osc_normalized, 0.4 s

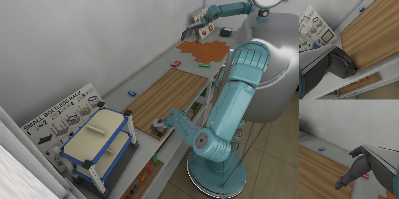R 412 -301 354, 8 39 -92, 99 -15 2, 96, tips 15 -12 123, 21 106 124, 4 106 125. L 368 286 25, 0 0 -100, -100 -4 0, 22, tips 15 -28 124, 21 -65 126, 4 -65 126. Base. Camera 77 848 835, 39 -65 -65, -88 -47 -6

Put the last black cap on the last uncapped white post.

[0.000, 0.000, 0.000, 0.000, 0.000, 0.000, -1.00, 0.000, 0.000, 0.000, 0.000, 0.000, 0.000, 0.000, 0.000, 0.000, -0.001, 0.000, 0.039, 0.000, 0.000, 0.000, 0.85, 0.000, 0.000, 0.000, 0.000, 0.000, 0.000, -0.001, 0.007, -0.008, 0.000, 0.000, 0.000]
